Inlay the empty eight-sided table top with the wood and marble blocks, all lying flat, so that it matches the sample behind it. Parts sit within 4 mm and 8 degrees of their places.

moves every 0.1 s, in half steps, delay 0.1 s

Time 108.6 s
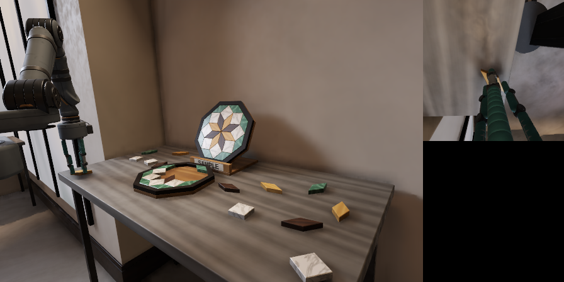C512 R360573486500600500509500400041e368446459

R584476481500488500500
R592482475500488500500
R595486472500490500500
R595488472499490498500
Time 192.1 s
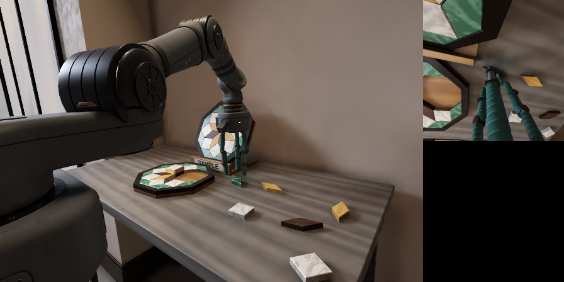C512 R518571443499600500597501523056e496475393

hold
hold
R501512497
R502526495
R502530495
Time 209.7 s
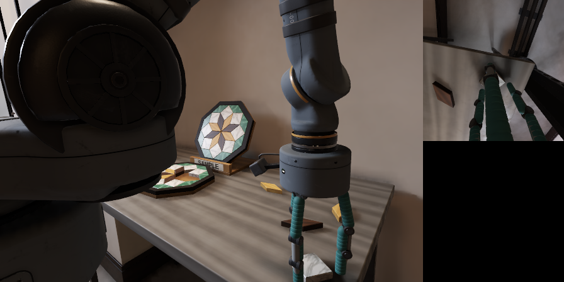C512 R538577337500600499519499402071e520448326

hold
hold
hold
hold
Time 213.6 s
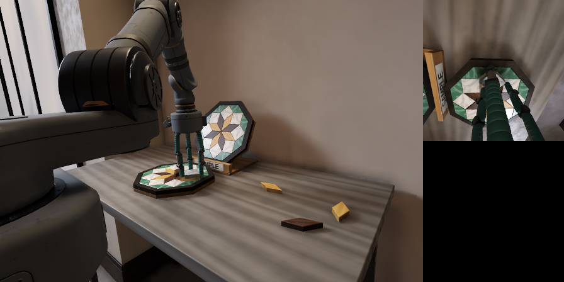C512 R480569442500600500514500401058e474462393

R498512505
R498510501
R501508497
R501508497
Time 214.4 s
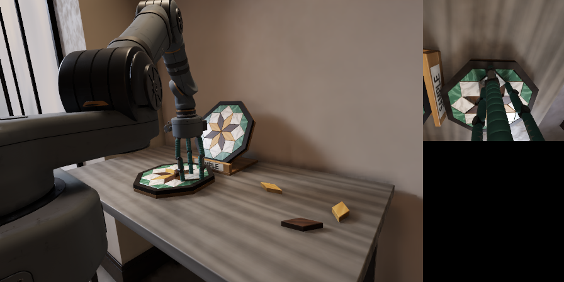C512 R480573442500600500514500401058e474464395

hold
R500500500500500500515
R500500500500500500508
hold
hold
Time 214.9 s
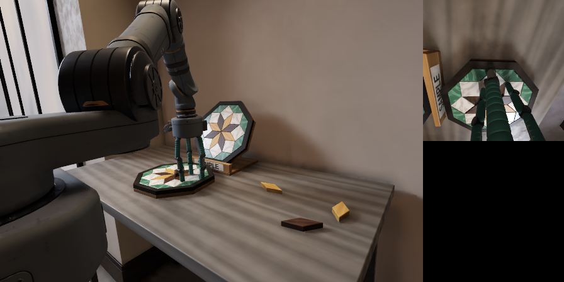C512 R480573442500600500514500401066e474464395

hold
hold
R508488498500500500490
R520476495
R542474486
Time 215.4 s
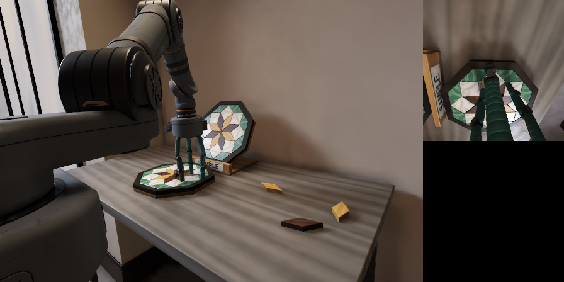C512 R481571442500600501514501401059e475463393

R563480479498502501500
R582486476
R590490474500502500500
R592494474500504500500
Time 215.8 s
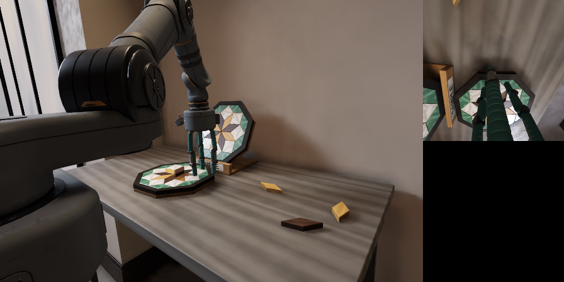C512 R496567438500600500513500401056e485461389

R591496472
R591498472499502498500
R592500474499502498500
R590502474500504500500
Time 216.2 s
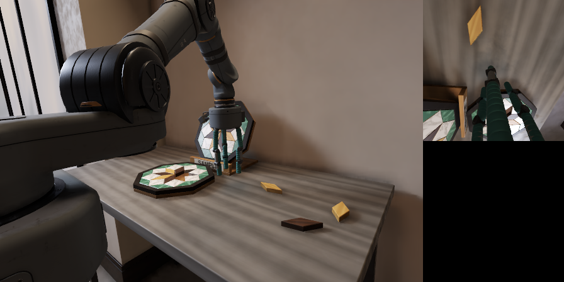C512 R515566432500600500511500401056e497463385

R590504474
R585508474499502498500
R577510476499502498500
R561514484
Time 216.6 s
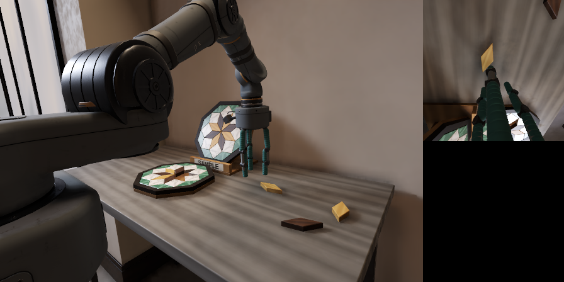C512 R534568426500600500509500400056e507468381

R545516487500504500500
R523516493
R509512500
R503506501
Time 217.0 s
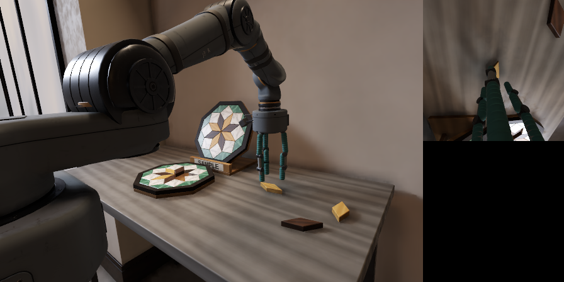C512 R543571424499600499507499400056e511472381

hold
hold
hold
hold
R500514500502502499500
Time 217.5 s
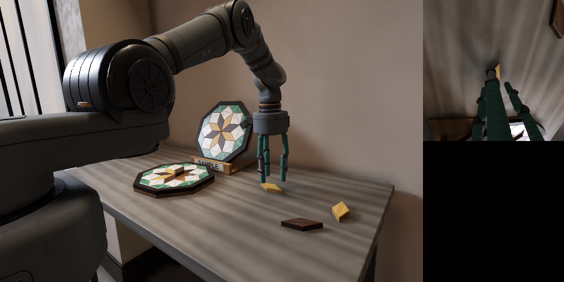C512 R543572424500600500507500400056e511472381

R502528499
R502530499
R500522500
R500512500
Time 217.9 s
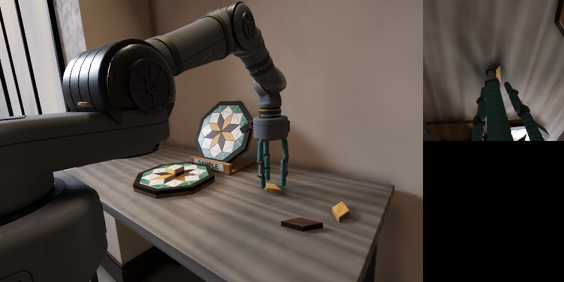C512 R543577424500600500506500400056e512475382

hold
hold
hold
R500500500500502500483
R500502500
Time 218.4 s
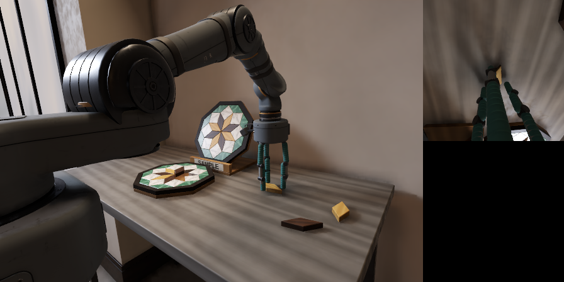C512 R543578424500600500506500400056e512475382

hold
hold
hold
hold
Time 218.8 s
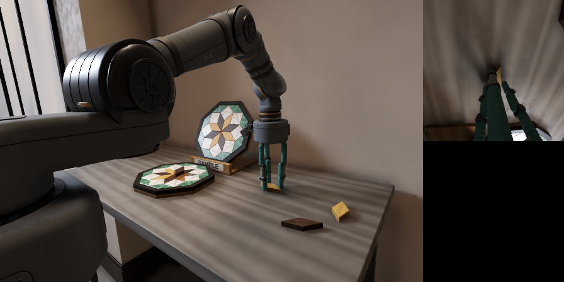C512 R543578424500600500506500400041e512475382

R500500500500500500497
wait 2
R494484501
R486468502e492482493
R465462510
R443464516
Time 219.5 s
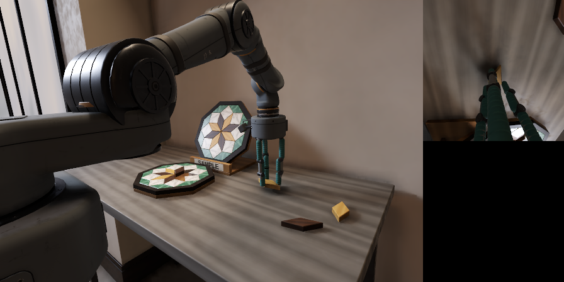C512 R539572424500600501505501400041e510471381

R422472527
R410480530498502501500
R407486529
R407488527
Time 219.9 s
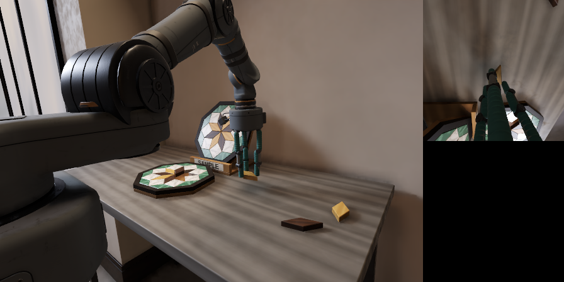C512 R521568430500600500505500400041e499464384

R405492528500502500500
R406494530
R406498530
R406498530499500503500
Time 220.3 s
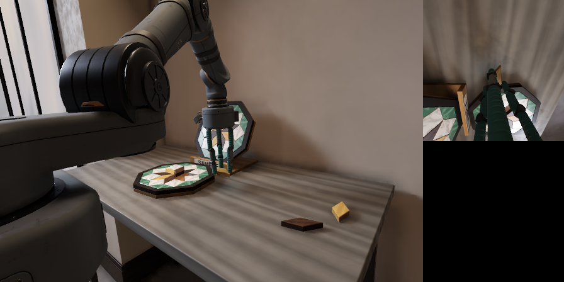C512 R500566437501600500504500400041e486461388

R405500528499502503500
R407502529
R411504527
R419506526
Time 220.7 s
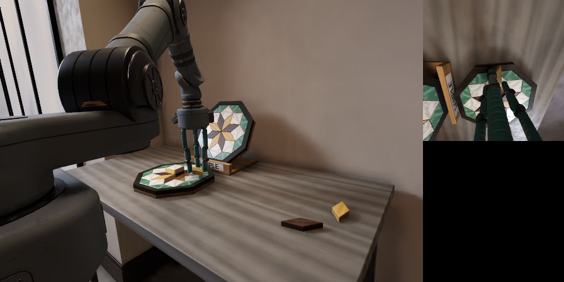C512 R480567443500600500503500400041e474461393

R436508520500502500500
R453508514
R473510509
R487510504
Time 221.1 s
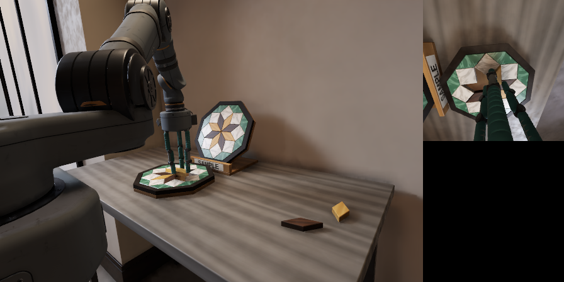C512 R469568446501600499502499400041e467463397

R496506502
hold
hold
R500500500
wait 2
R500504500500502500500
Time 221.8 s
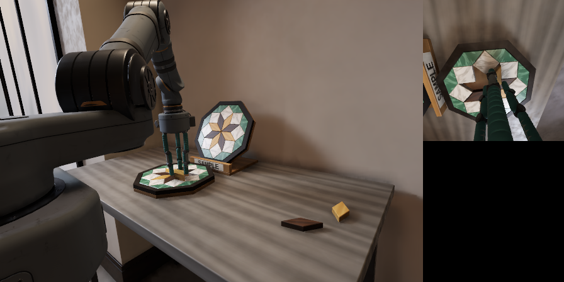C512 R469569446500600500502500400041e467463397

R501508502
R501510502
R500510500
R500510500
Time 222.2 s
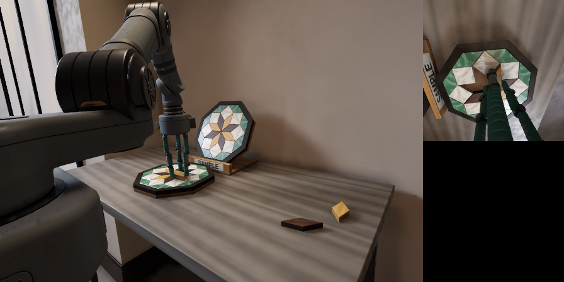C512 R469571447500600500501500400041e467465398

R500508500
R502506499
R501506497
hold
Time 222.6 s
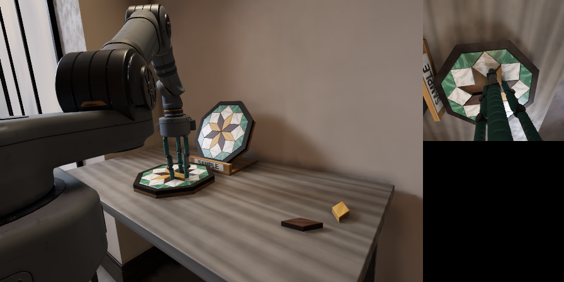C512 R469573446500600500501500400041e467465398

R500502500
hold
hold
R500498500500500500509
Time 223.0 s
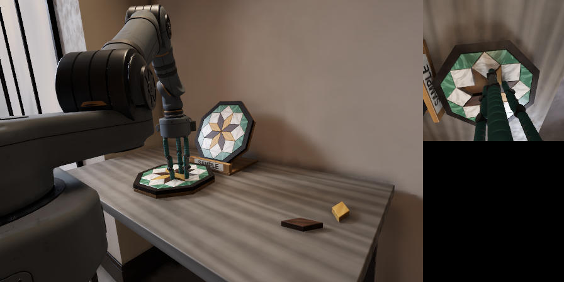C512 R469573446500600500501500400041e467466398

hold
R500500500
hold
hold
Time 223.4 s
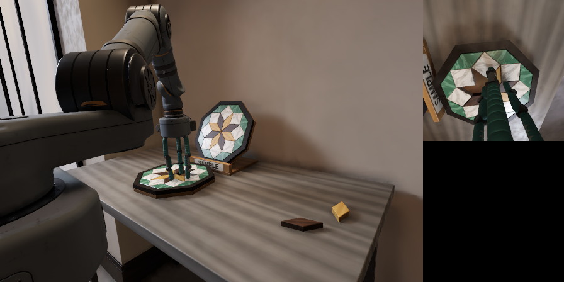C512 R469573446500600500501500400051e467466398

hold
R507488492500500500506
R519478480500502500500
R537476462500504500500
R553480448500504500500
